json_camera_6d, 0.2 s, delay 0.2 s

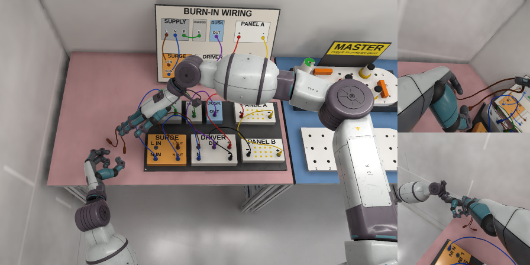R -142 -9 1043, -4 64 77, -97 15 -17, 32, tips 72 128 91, 38 177 120, 6 185 132. L -315 84 1128, 52 -52 68, 84 45 -30, 19, tips 24 -31 134, 25 -85 136, 8 -55 93. Base. Camera 1201, 7 -41 -91
{"right": {"position": [-0.142, -0.009, 1.043], "rotation": [0.222, 0.752, -0.621, -0.974, 0.145, -0.172], "gripper": 0.032, "thumb": [0.072, 0.128, 0.091], "index": [0.038, 0.177, 0.120], "middle": [0.006, 0.185, 0.132]}, "left": {"position": [-0.315, 0.084, 1.128], "rotation": [0.150, -0.728, -0.669, 0.841, 0.449, -0.301], "gripper": 0.019, "thumb": [0.024, -0.031, 0.134], "index": [0.025, -0.085, 0.136], "middle": [0.008, -0.055, 0.093]}, "base": [0.000, 0.000, 0.000]}

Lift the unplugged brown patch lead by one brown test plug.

{"right": {"position": [-0.141, -0.009, 1.043], "rotation": [0.222, 0.752, -0.620, -0.974, 0.145, -0.173], "gripper": 0.036, "thumb": [0.072, 0.128, 0.091], "index": [0.038, 0.177, 0.120], "middle": [0.006, 0.193, 0.118]}, "left": {"position": [-0.315, 0.084, 1.128], "rotation": [0.150, -0.728, -0.669, 0.841, 0.449, -0.301], "gripper": 0.019, "thumb": [0.024, -0.031, 0.134], "index": [0.025, -0.085, 0.135], "middle": [0.008, -0.055, 0.093]}, "base": [0.000, 0.000, 0.000]}
